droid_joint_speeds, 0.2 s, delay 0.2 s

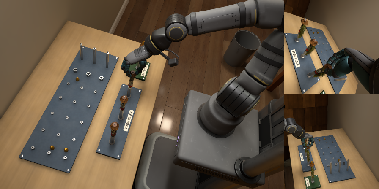R joints 120 33 115 134 -17 30 -23, 401 -18 156, 0 0 -100, 90 43 0, 13, tips 13 24 104, 20 50 106, 5 50 105. Torso joints 508. Base. Camera 345 479 802, 0 -55 -84, -95 -25 16

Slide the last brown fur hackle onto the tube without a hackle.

[-0.02, 0.00, -0.05, 0.02, -0.01, -0.03, -0.02, 0.99, 0.000, 0.000, 0.000, 0.000, 0.000, 0.000, 0.000, 0.000, 0.000, 0.000, 0.000, 0.000, 0.00]
